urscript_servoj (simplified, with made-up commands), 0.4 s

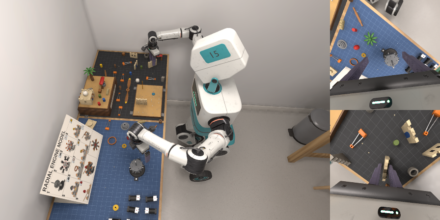R joints 104 92 -109 95 -91 86 -23, 362 -552 39, 0 0 -100, 45 -89 0, 26. L joints 133 38 -133 95 -58 76 -104, 481 240 167, 0 0 -100, -59 81 0, 128. Torso joints 300. Base. Camera 426 681 1314, -8 -52 -85, -100 9 4
right: servoj([1.8207, 1.5985, -1.8978, 1.6628, -1.5866, 1.4925, -0.4059])
right: rq_move(202)
left: servoj([2.3130, 0.6584, -2.3128, 1.6541, -1.0084, 1.3310, -1.8087])
left: rq_move(0)
set_torso([0.300])
set_base([0.000, 0.000, 0.0000])

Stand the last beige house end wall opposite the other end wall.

right: servoj([1.8198, 1.5977, -1.8980, 1.6628, -1.5863, 1.4909, -0.4052])
right: rq_move(254)
